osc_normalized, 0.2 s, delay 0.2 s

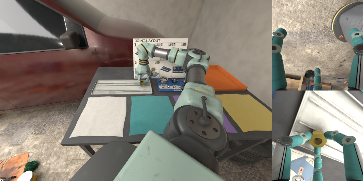R 407 -566 29, 1 0 -100, 78 63 1, 33, tips 0 -24 146, 22 13 146, -21 13 147. L 336 391 171, 0 0 -100, 0 -100 0, 142, tips 0 82 147, 71 -41 147, -71 -41 147. Base. Head -52 42. Camera 75 -67 483, 46 -58 -67, -79 -62 0

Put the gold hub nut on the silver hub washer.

[-0.003, -0.003, 0.043, 0.000, 0.000, 0.000, 0.74, 0.000, 0.000, 0.000, 0.000, 0.000, 0.000, 0.000, 0.000, 0.000, 0.000, 0.000, 0.000, 0.000, 0.000, 0.000, -1.00, 0.000, 0.000, 0.000, 0.000, 0.000, 0.000, 0.000, 0.000, 0.000, 0.000, 0.000, 0.000, 0.000, 0.000]
